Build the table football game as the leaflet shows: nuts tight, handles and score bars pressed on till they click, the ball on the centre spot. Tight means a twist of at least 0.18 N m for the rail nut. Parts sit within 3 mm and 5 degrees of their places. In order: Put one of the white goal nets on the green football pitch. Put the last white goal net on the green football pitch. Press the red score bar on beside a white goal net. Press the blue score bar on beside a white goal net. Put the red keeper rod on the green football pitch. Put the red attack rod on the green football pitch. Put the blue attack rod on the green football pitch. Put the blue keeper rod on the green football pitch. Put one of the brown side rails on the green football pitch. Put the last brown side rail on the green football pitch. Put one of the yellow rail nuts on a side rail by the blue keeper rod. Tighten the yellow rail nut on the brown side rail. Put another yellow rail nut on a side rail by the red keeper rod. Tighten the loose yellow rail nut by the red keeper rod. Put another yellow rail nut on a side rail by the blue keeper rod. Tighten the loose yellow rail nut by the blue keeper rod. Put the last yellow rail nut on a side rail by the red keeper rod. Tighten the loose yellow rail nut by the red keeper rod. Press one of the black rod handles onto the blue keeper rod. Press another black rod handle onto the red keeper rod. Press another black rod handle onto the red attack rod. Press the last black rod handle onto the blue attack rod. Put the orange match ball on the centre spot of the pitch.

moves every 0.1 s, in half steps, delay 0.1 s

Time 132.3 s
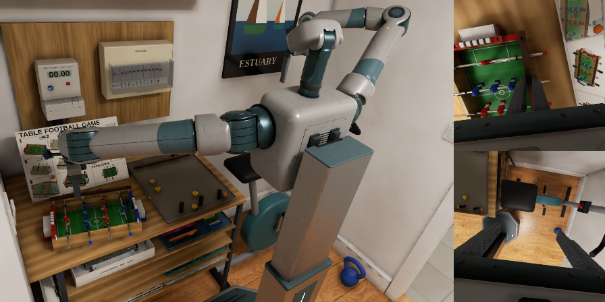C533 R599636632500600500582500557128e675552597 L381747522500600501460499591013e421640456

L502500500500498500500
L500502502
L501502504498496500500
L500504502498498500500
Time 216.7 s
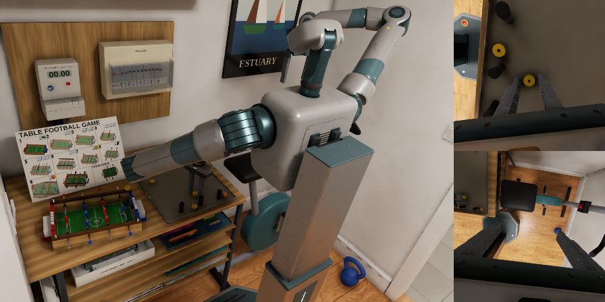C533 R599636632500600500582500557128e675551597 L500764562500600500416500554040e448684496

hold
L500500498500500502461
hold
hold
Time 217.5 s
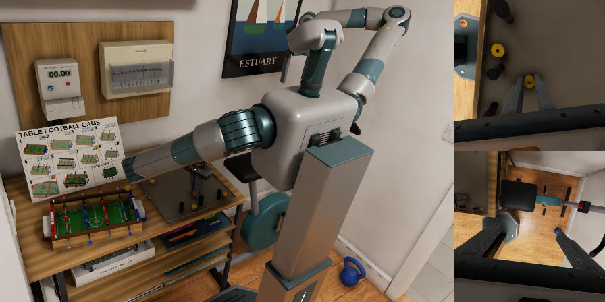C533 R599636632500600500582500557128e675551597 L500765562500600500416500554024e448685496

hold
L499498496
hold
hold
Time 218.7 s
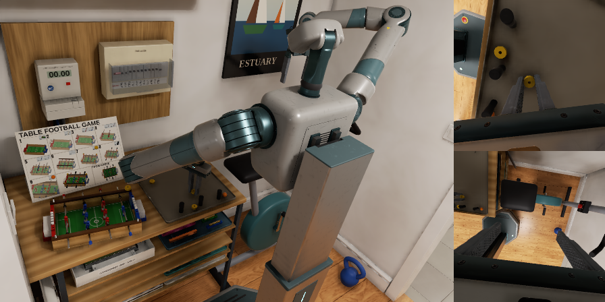C533 R599636632500600500582500557128e675551597 L497760561500600501411499546024e446684494

L390440454498406498500e451468418
L375448448500394500500e451466408
L368454445500388500500
L366462446500386500500
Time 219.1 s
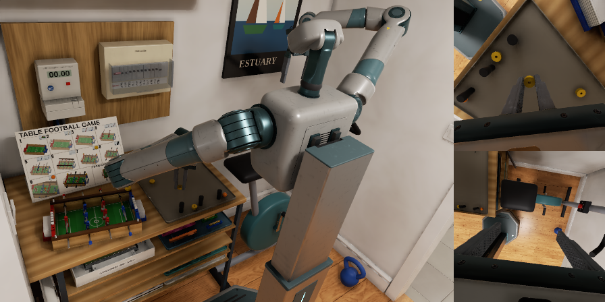C533 R599636632500600500582500557128e675552597 L482752555500600500400500503024e439679482

L364466446500384500500
L364470446498384500500
L364474446498384500500
L364476446500384500500
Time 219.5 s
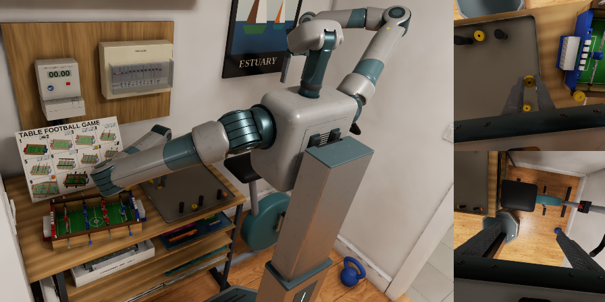C533 R599636632500600500582500557128e675552596 L460746547500600500419501442024e433674465

L366480446500384500500
L366480446500384502500e488466437
L366484446500384502500e490468447
L364484446500384502500e491470455
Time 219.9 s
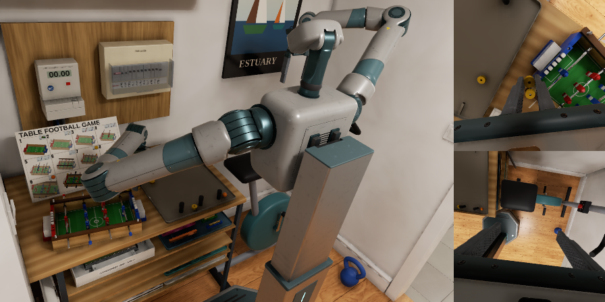C533 R599636632500600500582500557128e675552597 L435742537501600500480500402024e431669453

L364488446500384500500e494476462
L366488446500384500500
L366490446500384500500
L366492446500384502500
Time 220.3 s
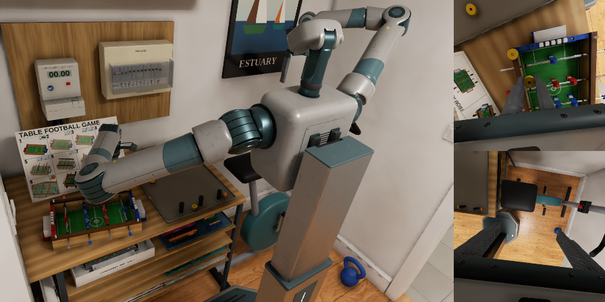C533 R599636632500600500582500557128e675551597 L413741528501600500545500411024e430664446

L366494446500384502500
L366496446498384502500
L368498445498384502500
L368502447498386502500
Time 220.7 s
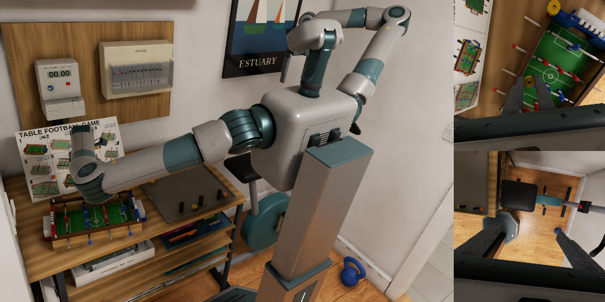C533 R599636632500600500582500557128e675551597 L390740520501600500590499457024e430663444

L373506449500388502500e492500542
L384512453500398502500e491498550
L401516461498414502500
L429520470498438502500
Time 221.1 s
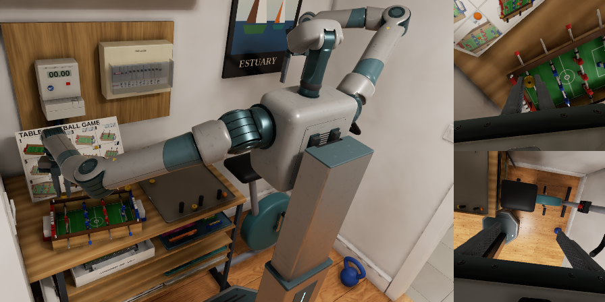C533 R599636632500600500582500557128e675551597 L370741512502600501598498518024e429663450

L455520481499460504500
L478514491499478504500
hold
hold
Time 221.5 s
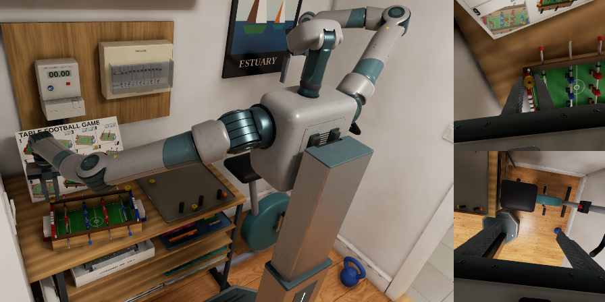C533 R599636632500600500582500557128e675552597 L362745508500600500592499540024e428663456

L502498500
hold
hold
hold
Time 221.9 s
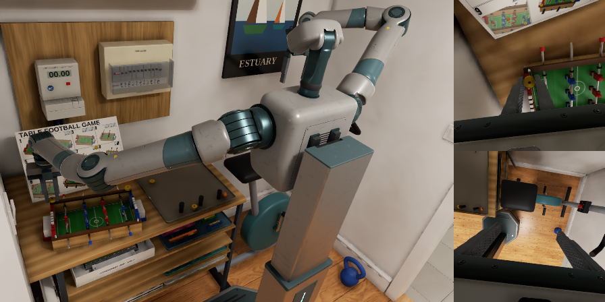C533 R599636632500600500582500557128e675552597 L362745508500600500591500541024e428663456

hold
L504496499
hold
L504496499
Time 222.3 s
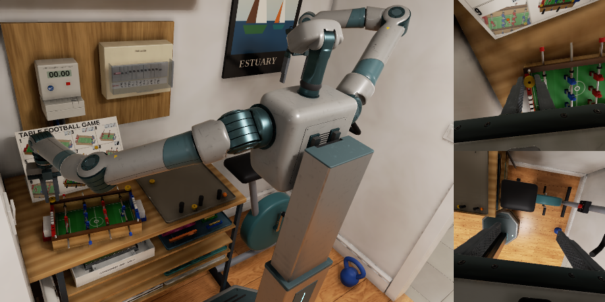C533 R599636632500600500582500557128e675552597 L362745509500600500591500541024e428663456

hold
hold
hold
hold
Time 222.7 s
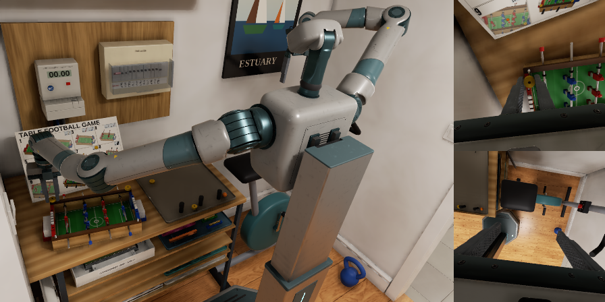C533 R599636632500600500582500557128e675552597 L362745509500600500591500541024e428663456

hold
hold
hold
hold
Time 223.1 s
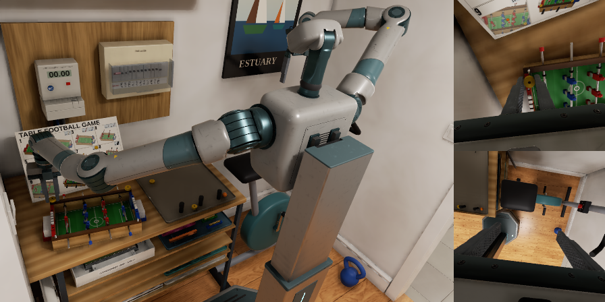C533 R599636632500600500582500557128e675552597 L362745509500600500591500541024e428663456

hold
hold
hold
hold
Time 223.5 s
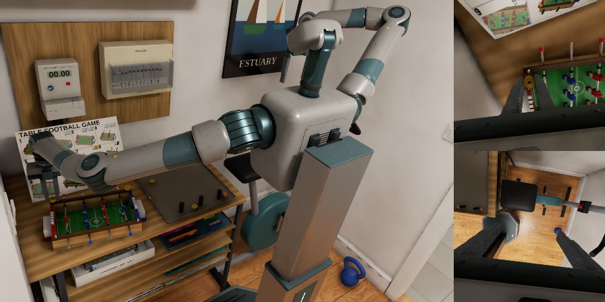C533 R599636632500600500582500557128e675552597 L362745509500600500591500541024e428663456

hold
hold
hold
hold
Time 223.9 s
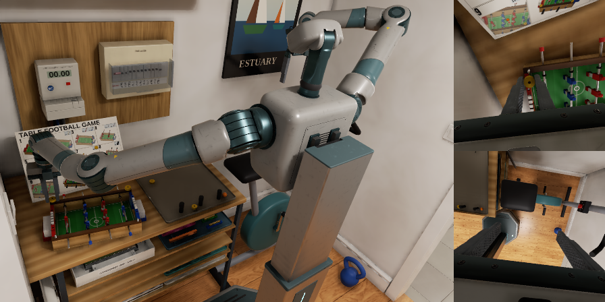C533 R599636632500600500582500557128e675552597 L362745509500600500591500541024e428663456

hold
L502498502
L498498512
L493498523
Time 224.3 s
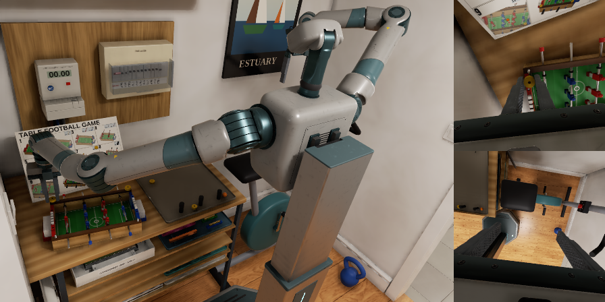C533 R599636632500600500582500557128e675552597 L362745509500600500591500541024e428663456

L494500525
L495500519500500500500
L500502510
L500502502
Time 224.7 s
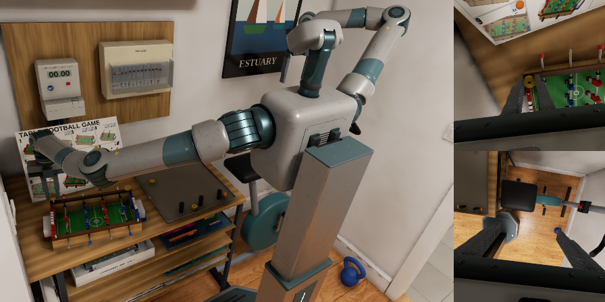C533 R599636632500600500582500557128e675551597 L360745513500600500591500541024e428663462

L502502500
L502502500
L502506500
L502508500
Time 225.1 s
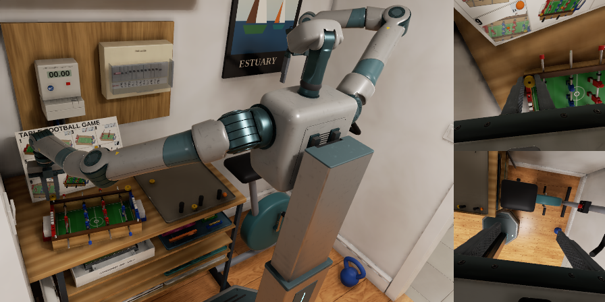C533 R599636632500600500582500557128e675552596 L360746513500600500591500541024e428664463

L504512499
L504512499
L504510499
hold
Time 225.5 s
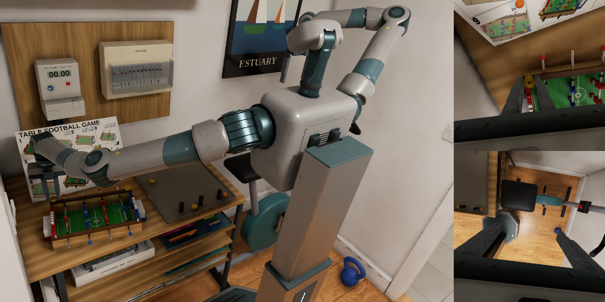C533 R599636632500600500582500557128e675552597 L360748513500600500591500541024e429664464

hold
hold
hold
hold
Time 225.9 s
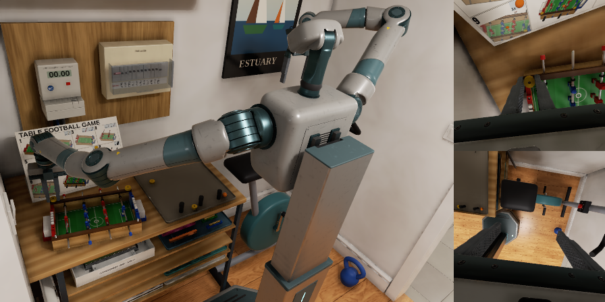C533 R599636632500600500582500557128e675552597 L360748513500600500591500541024e429665464

L504502499500546500500
L504502499500590500500
L504502499500626500500
L502502500500640500500
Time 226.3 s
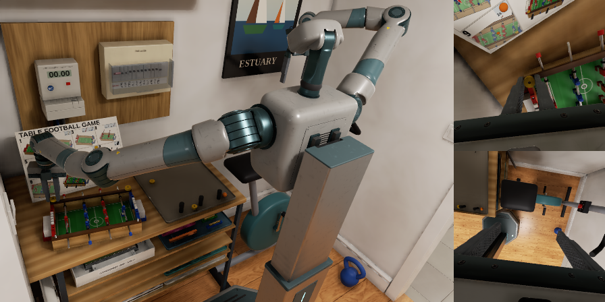C533 R599636632500600500582500557128e675552597 L360748513500600500599500514024e429664464

L502500500500644500500
L502500500500644500500e496486503
L502500500502644502500
L500500500502646502500
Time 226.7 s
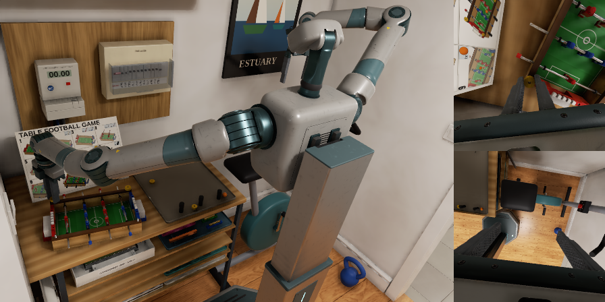C533 R599636632500600500582500557128e675552597 L361749513500600500579500439024e428663464

L500500498502646502500
L500500498500646502500
L498500500500646502500
L498500500500646502500
